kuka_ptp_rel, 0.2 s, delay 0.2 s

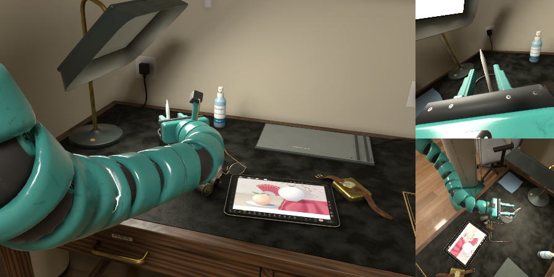R joints 12 7 -25 11 41 -21 84, 560 351 130, 10 99 -11, 100 -10 -1, 40. Torso joints 689. Camera 188 -514 513, 44 79 -42, 88 -48 2

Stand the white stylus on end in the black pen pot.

PTP_REL {A1 -2.55, A2 -1.10, A3 0.91, A4 3.27, A5 -0.28, A6 -2.69, A7 4.46}
SET_torso({t1 1.4})
